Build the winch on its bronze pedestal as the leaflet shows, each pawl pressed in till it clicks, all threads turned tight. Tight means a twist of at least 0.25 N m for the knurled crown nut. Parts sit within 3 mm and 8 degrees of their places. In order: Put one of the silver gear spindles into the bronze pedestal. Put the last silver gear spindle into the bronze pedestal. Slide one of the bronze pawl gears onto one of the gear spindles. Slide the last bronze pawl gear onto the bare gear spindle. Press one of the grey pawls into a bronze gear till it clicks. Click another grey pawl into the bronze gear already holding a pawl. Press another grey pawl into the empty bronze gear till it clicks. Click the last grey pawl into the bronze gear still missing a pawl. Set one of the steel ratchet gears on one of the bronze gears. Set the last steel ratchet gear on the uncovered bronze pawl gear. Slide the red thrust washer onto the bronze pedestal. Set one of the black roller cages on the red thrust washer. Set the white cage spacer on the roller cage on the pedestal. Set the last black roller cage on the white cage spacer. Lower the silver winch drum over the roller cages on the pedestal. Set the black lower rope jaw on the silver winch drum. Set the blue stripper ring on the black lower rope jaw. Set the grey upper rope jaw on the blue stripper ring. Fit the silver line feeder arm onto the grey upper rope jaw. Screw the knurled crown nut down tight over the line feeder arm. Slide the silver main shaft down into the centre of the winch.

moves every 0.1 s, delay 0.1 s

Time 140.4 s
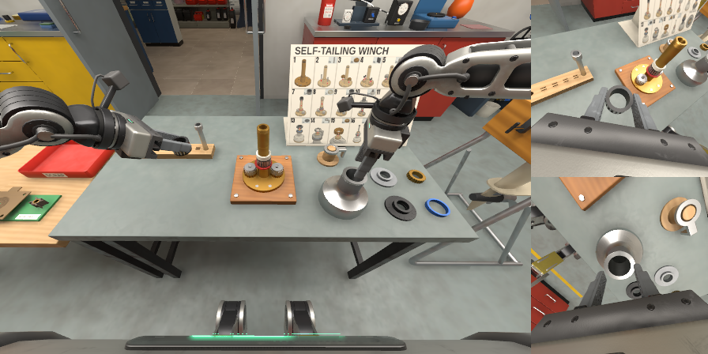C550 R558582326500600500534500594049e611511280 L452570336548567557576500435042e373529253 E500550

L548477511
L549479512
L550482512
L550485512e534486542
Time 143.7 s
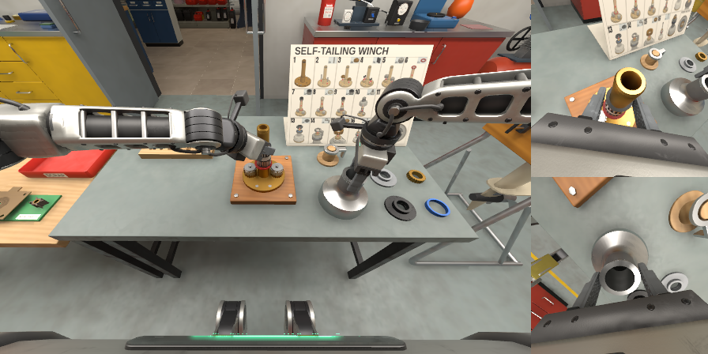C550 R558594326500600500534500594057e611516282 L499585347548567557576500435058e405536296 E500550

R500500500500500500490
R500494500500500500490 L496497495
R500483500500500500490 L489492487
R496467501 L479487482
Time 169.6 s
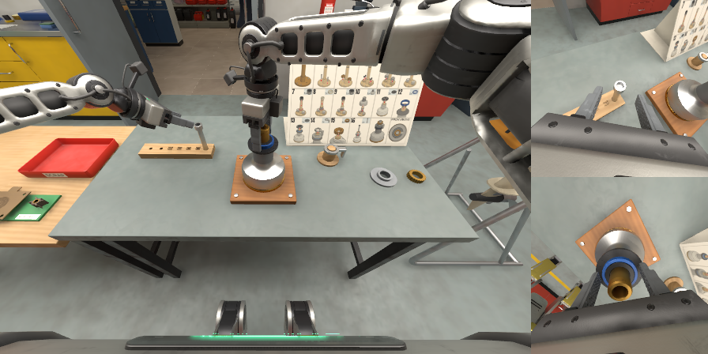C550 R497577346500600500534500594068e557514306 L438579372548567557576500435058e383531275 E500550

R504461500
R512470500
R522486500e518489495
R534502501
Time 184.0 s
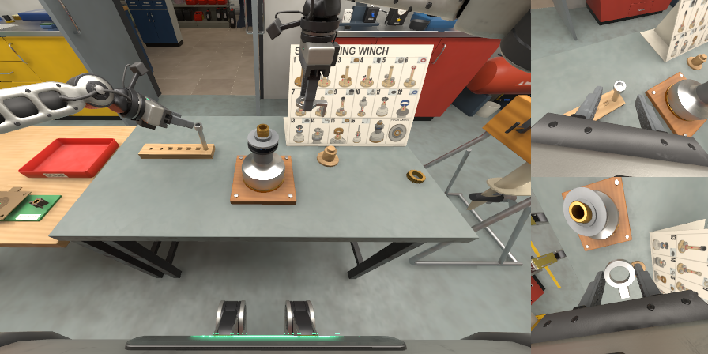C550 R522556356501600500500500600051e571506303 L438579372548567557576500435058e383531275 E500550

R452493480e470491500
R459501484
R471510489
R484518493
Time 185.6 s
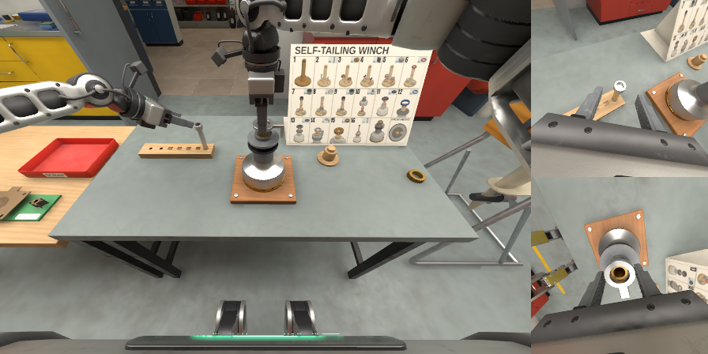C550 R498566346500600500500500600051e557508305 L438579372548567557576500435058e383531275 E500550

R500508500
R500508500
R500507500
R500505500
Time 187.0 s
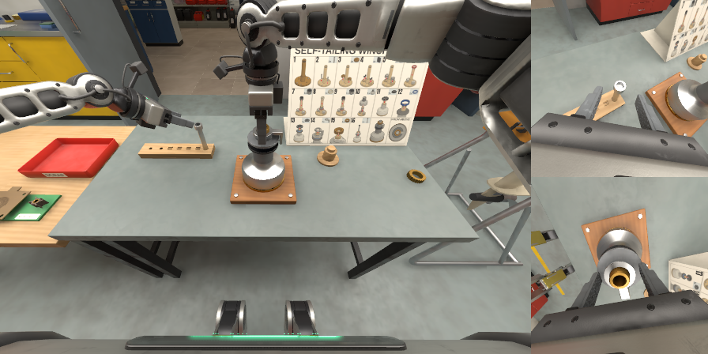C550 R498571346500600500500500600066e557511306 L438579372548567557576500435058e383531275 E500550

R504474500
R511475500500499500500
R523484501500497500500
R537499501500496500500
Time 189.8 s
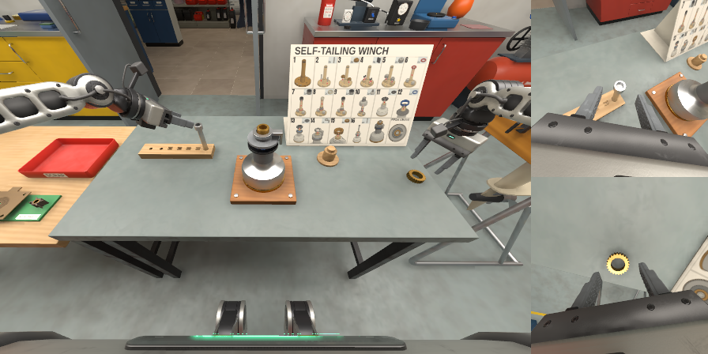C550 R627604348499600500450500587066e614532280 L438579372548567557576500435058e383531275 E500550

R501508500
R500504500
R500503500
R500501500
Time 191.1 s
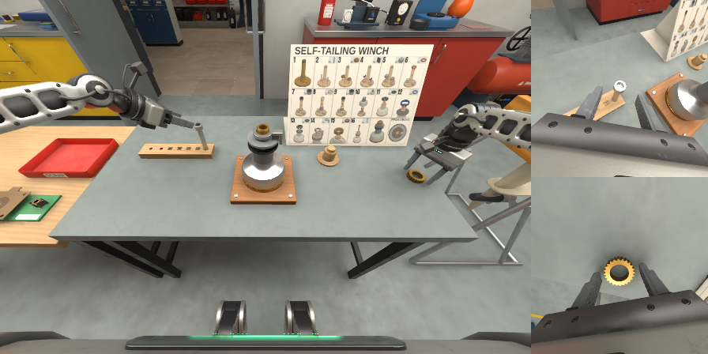C550 R628616348500600500450500587066e612538282 L438579372548567557576500435058e383531275 E500550

hold
hold
hold
R500500500500500500460
R500500500500500500460
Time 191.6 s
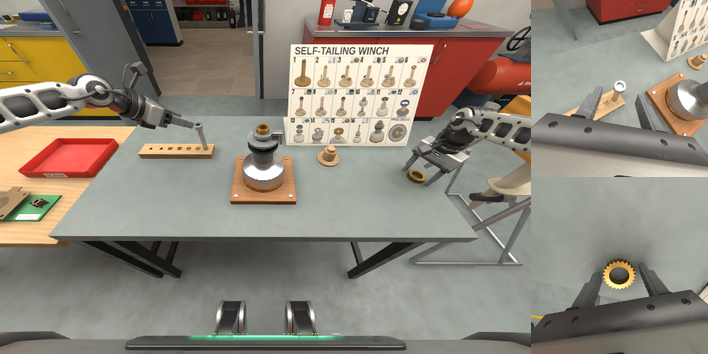C550 R628618348500600500450500587066e612539282 L438579372548567557576500435058e383531275 E500550

R500500500500500500460
R500500500500500500490
R500494500500498500490e501493499
R499482500500494500490
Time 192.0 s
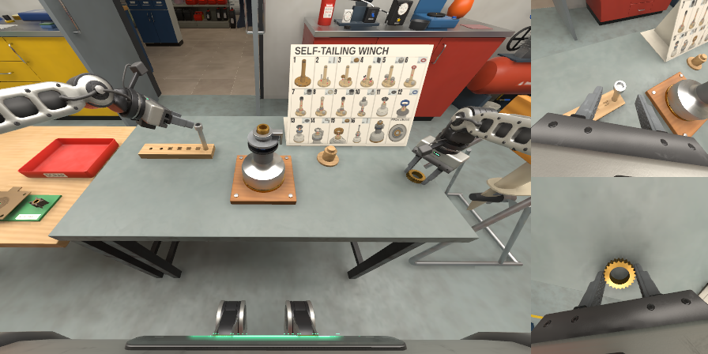C550 R628618348500600500450500587050e612539282 L438579372548567557576500435058e383531275 E500550

R493471500500489500500
R482465499500485500500
R469466499500483500500
R459471499500482500500
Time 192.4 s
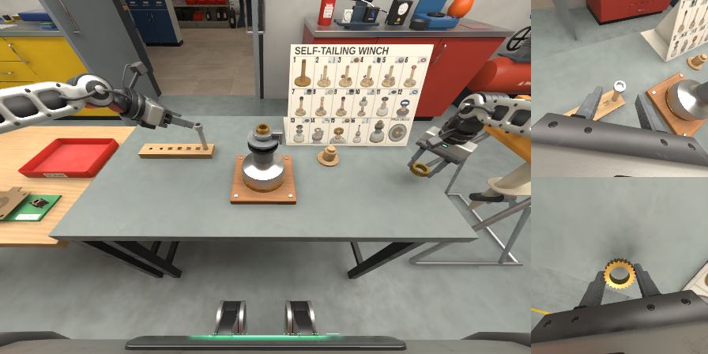C550 R624607348500600500438500578050e615532279 L438579372548567557576500435058e383531275 E500550

R453475500500482500500
R451476500499482500500
R450476499499482500500
R450477499500482501500e493486508
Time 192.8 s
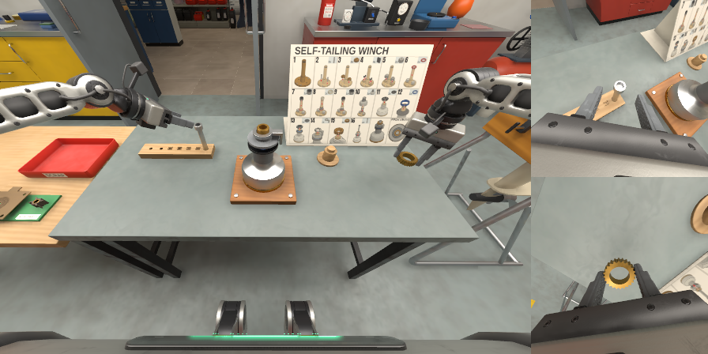C550 R605595348500600500419500558050e616526278 L438579372548567557576500435058e383531275 E500550

R451477499500482501500
R451476500500482500500
R451476500500482500500
R451476500500482501500
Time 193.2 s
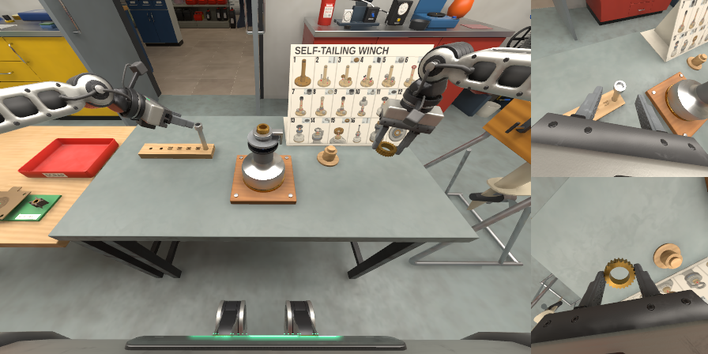C550 R583585347500600500406500534050e612521282 L438579372548567557576500435058e383531275 E500550

R451477499499483501500
R451477499499483500500
R451477499500482500500
R451477499500482500500e474486517
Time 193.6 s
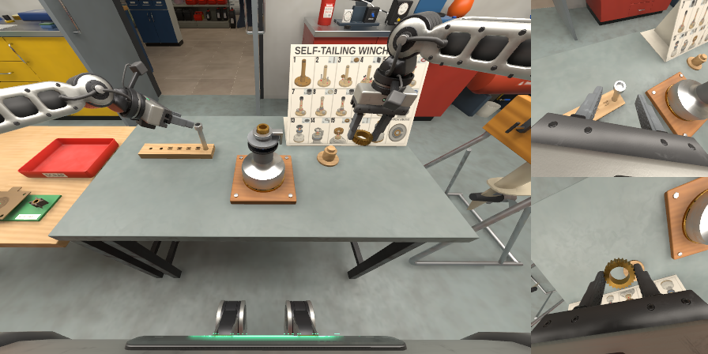C550 R561575347500600499400500507050e604516289 L438579372548567557576500435058e383531275 E500550

R451477500500482500500e470484517
R450479500500482500500
R449482499500482501500
R448484499500482501500
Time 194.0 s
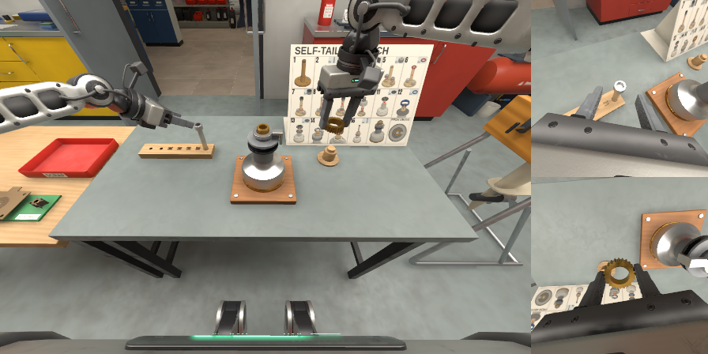C550 R540565347500600500402500480050e591511296 L438579372548567557576500435058e383531275 E500550

R447488499500482500500
R447491499500482500500
R448494499500483500500
R450496500501483500500
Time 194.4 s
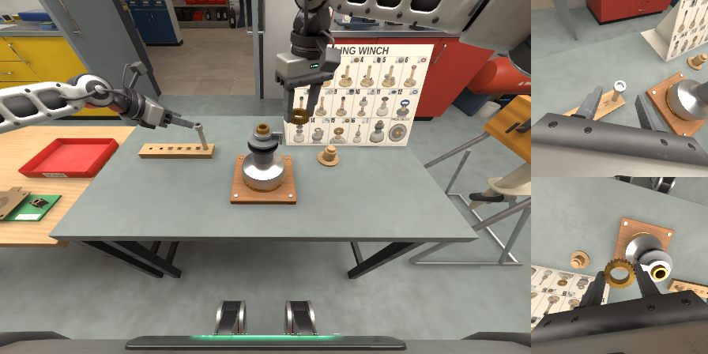C550 R517559346500600499411500454050e574509303 L438579372548567557576500435058e383531275 E500550

R460501500501486501500
R474507500500492501500
R488511500500496500500
R496510500
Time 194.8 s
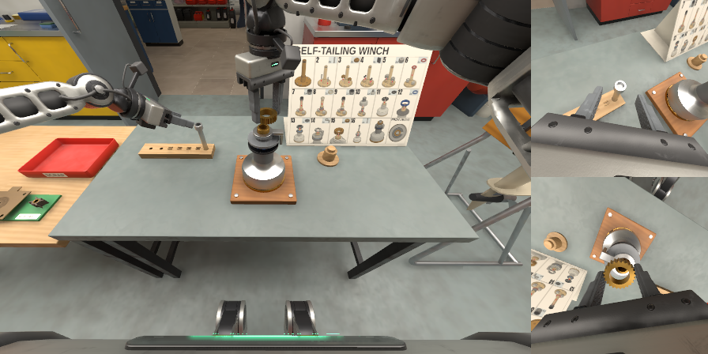C550 R499560346500600499422500437050e559510305 L438579372548567557576500435058e383531275 E500550

R499507500
R500504500
R500502500
hold
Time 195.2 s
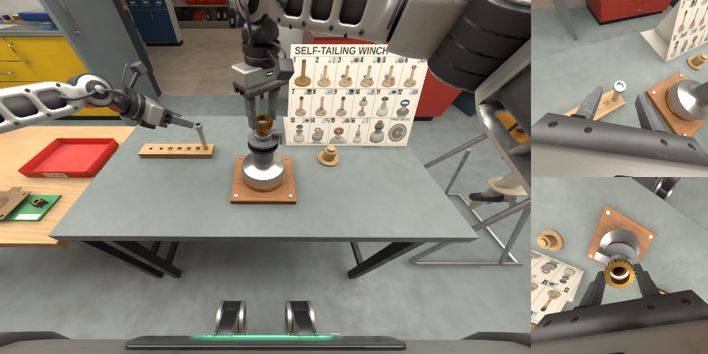C550 R498563346500600500423500436050e558512306 L438579372548567557576500435058e383531275 E500550

hold
hold
R500503500
R500507500e501501500
R500508500e502500499
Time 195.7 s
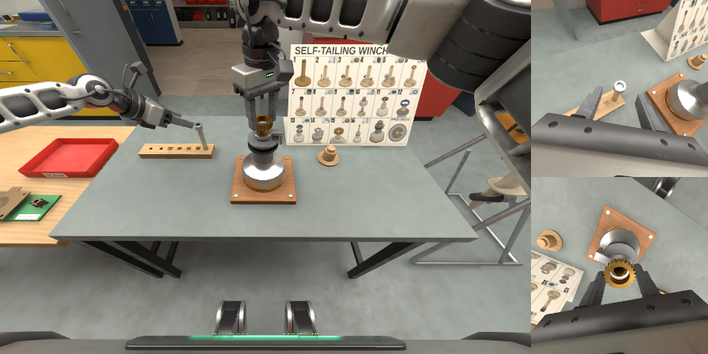C550 R498564346500600500423500436050e558512306 L438579372548567557576500435058e383531275 E500550

R500505500
hold
R499501500
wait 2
R500501500500508501500
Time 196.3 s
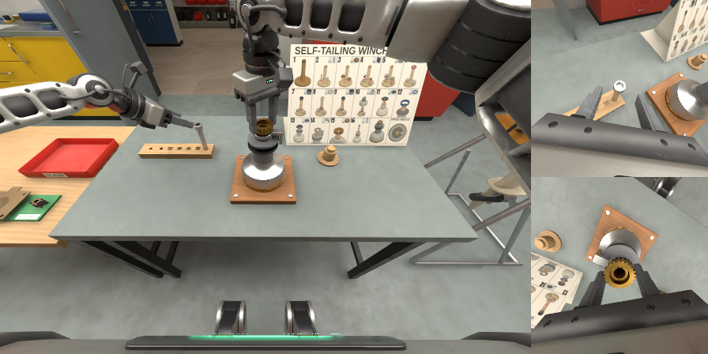C550 R498567346501600500423500436050e558512306 L438579372548567557576500435058e383531275 E500550

R500501500500518501500
R500501500500532500500
R500502500500545500500
R500502500500552500500
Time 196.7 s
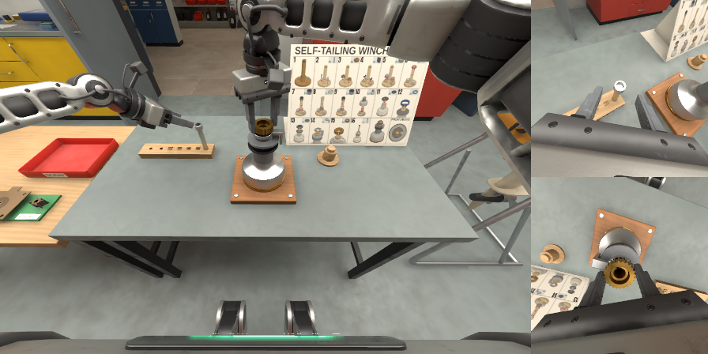C550 R498567346500600500409500459050e558512306 L438579372548567557576500435058e383531275 E500550

R500502500500553500500
R500502500500552500500e500493498
R500502500500552500500
R500502500500553500500
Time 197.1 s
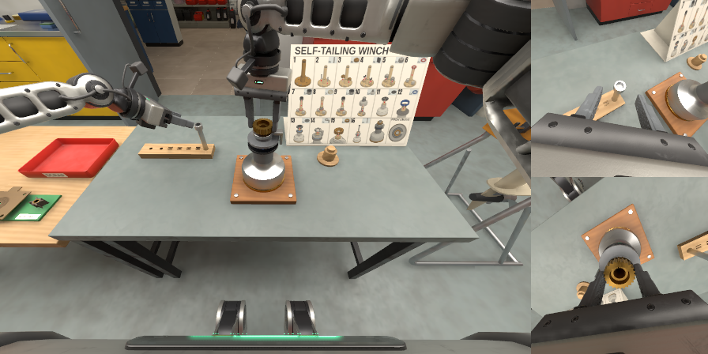C550 R498567346500600500406500535050e558510305 L438579372548567557576500435058e383531275 E500550

R500502500500553500500
R500502500500553500500
R500502500500553500500
R500502500500552500500e498492497
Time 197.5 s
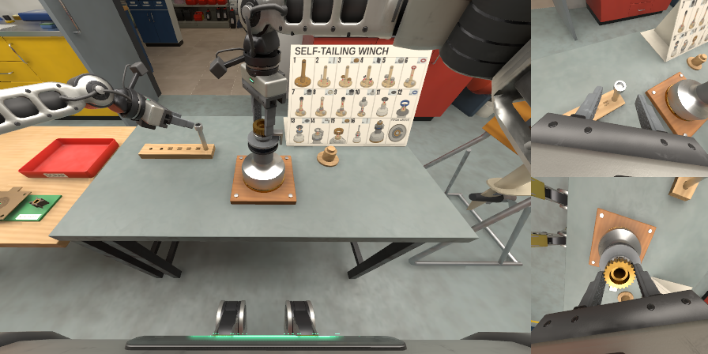C550 R498567346500600500460500592050e557508305 L438579372548567557576500435058e383531275 E500550

R501502500500552500500
R501502500500553500500
R501502500500553500500
R501502500500553500500
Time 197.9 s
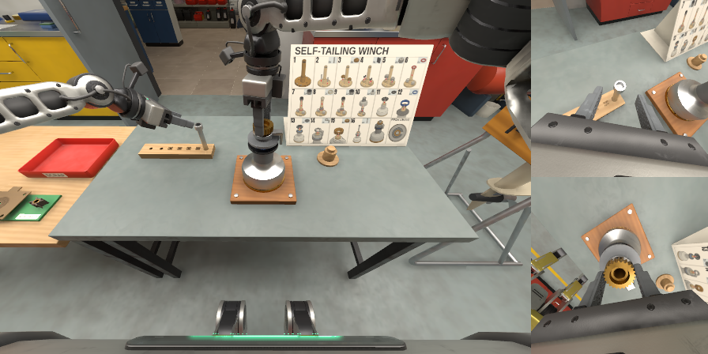C550 R498567346499600500538500593050e557504304 L438579372548567557576500435058e383531275 E500550

R500502500500553500500e495490496
R500502500500553499500
R500502500500552500500
R501502499500552500500
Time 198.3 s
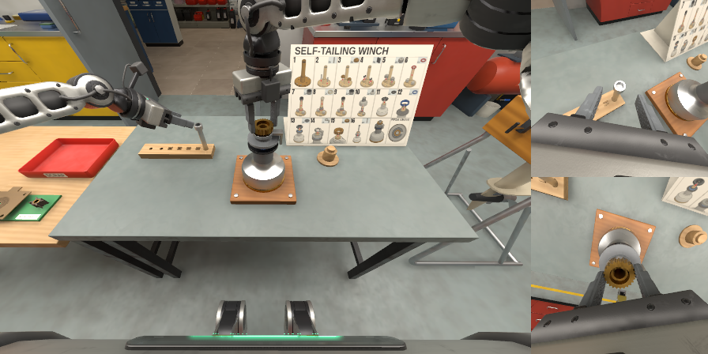C550 R498567346500600501593500537050e555500302 L438579372548567557576500435058e383531275 E500550

R501502499500553500500
R500502499500553500500
R500502499499553500500
R500502499499552500500e491491495
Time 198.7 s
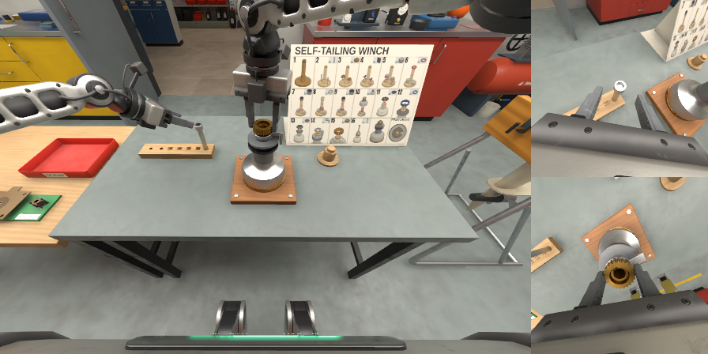C550 R498567346500600501592500460050e553497301 L438579372548567557576500435058e383531275 E500550

R500502499500552500500e494493496
R500502499500553500500
R500502499500553500500e496497498
R500502500500553500500
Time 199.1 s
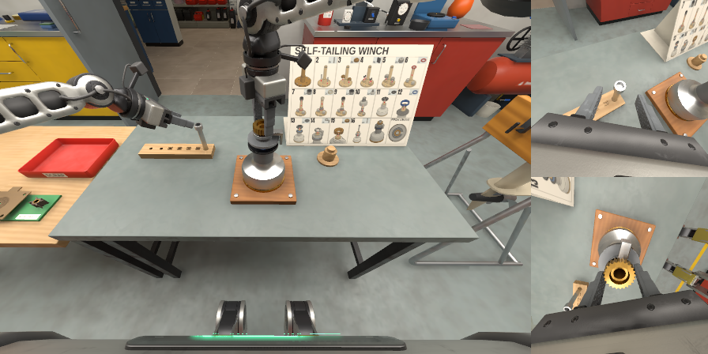C550 R498567346500600500535500406050e550494299 L438579372548567557576500435058e383531275 E500550

R500501500500549500500
R500501500500530500500
R500501500500511500500
hold
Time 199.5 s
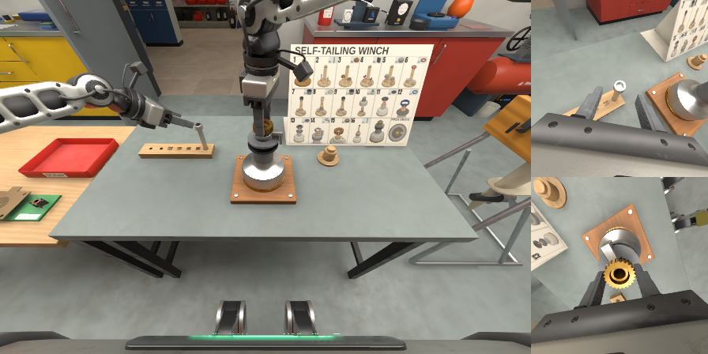C550 R498567346500600500471500404050e548492298 L438579372548567557576500435058e383531275 E500550

hold
R500502500500499500512
hold
R500500500500496500500
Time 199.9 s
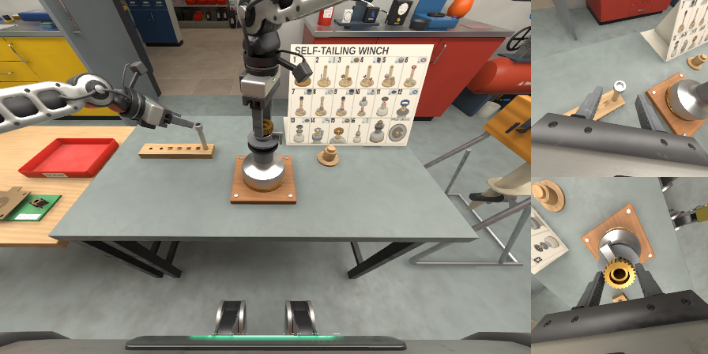C550 R498568346500600500469500405062e548492298 L438579372548567557576500435058e383531275 E500550

R500499500500477500500
R500500500500457500500
R500500500500448500500
R500500500500447500500
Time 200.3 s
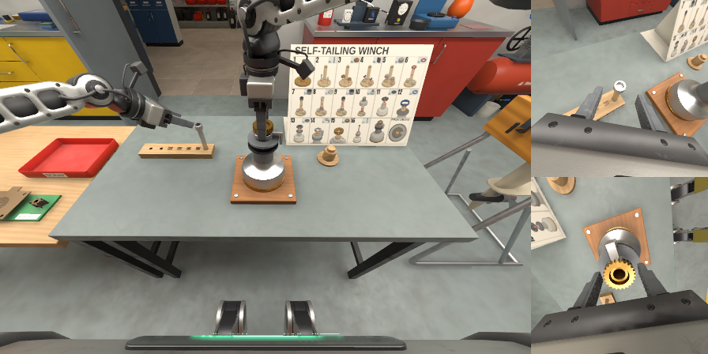C550 R498567346500600500502500400062e549494299 L438579372548567557576500435058e383531275 E500550

R500500500500447500500
R500500500500447500500
R500500500500447500500
R500499500500446500500e504506503
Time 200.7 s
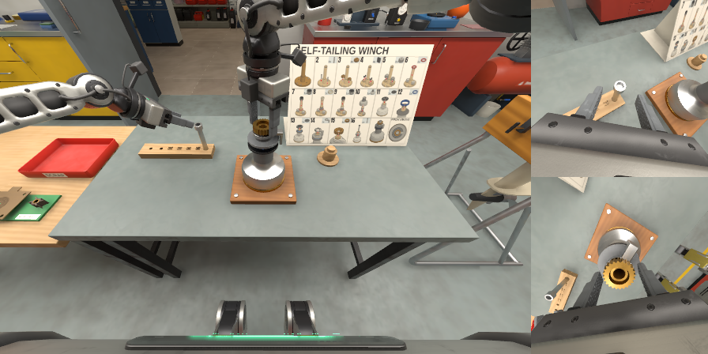C550 R498567346500600500574500432062e553498301 L438579372548567557576500435058e383531275 E500550

R500500500500446500500
R500500501500447500500
R500500500500447500500
R500499500500447500500
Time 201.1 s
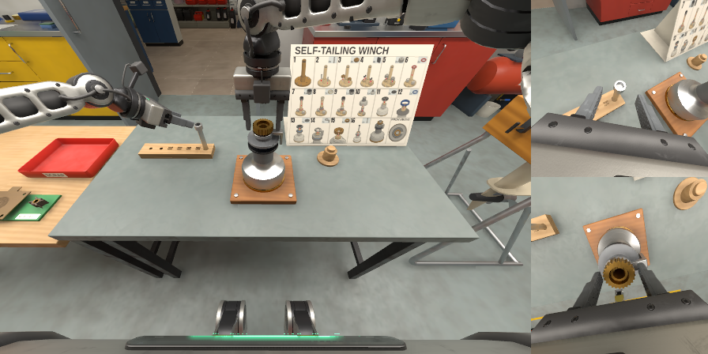C550 R498567346500600500599500517062e556502303 L438579372548567557576500435058e383531275 E500550

R499500500500447500500
R500500500500447500500
R500500500500446500500e503505502
R500500500500446500500
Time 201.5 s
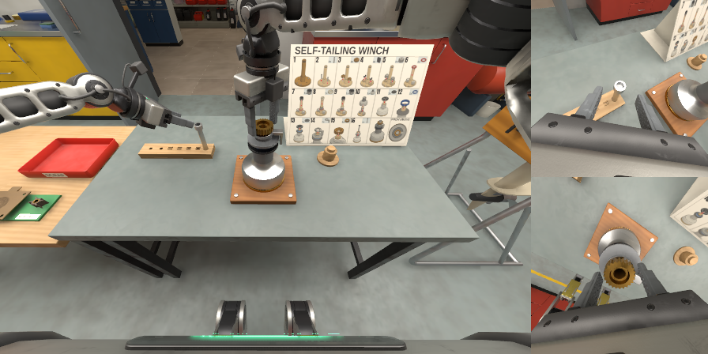C550 R498567346500600500564500577062e557505304 L438579372548567557576500435058e383531275 E500550

R500500500500447500500
R500500500500447500500
R500500500500446500500
R500500500500446500500
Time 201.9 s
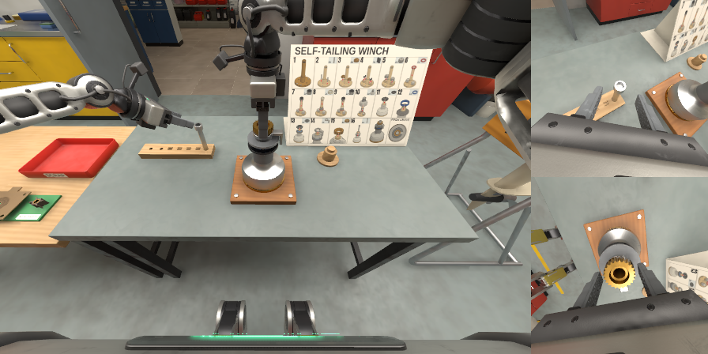C550 R498567346500600500488500599062e558508305 L438579372548567557576500435058e383531275 E500550

R500500500500447500500
R500500500500447500500e500503501
R500500500500447500500
R500499500500447500500
